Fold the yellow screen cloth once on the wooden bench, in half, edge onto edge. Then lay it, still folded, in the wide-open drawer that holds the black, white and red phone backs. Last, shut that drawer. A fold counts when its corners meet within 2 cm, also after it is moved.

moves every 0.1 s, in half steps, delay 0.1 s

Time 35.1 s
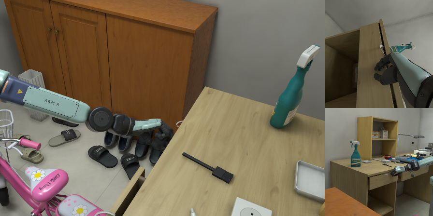C538 R515665406563572470569466564013t515535624i523558626m507568628r490540566l478539559e379594393

R469488516m499510500
R467486518t500495500i500505500m500494497
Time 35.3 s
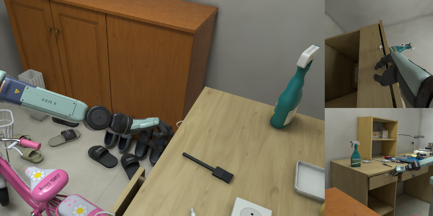C538 R513664406563572470569466564024t515533624i523561626m506583630r490540566l478539559e377595393

R467482516m500483496
R471478514t500495500i500505500m500486496
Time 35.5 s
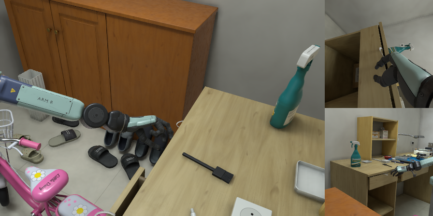C538 R511663408563572470569466564028t515530624i523563626m506583629r490540566l478539559e374595392

R473476512m500492498
R477472512t500495500i500505500m500500499
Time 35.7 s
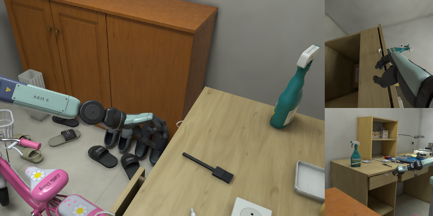C538 R508662409563572470569466564026t515528624i523566626m506571626r490540566l478539559e371595391

R479468509
R481466509t500495500i500505500m500504500
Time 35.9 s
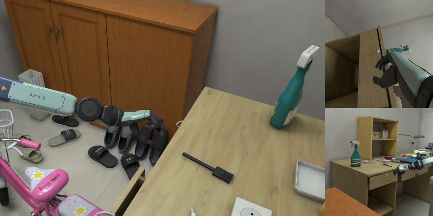C538 R506660410563572470569466564029t515525624i523569626m506569625r490540566l478539559e368595391

R482464507
R484464507t501496500i500504500m500504500
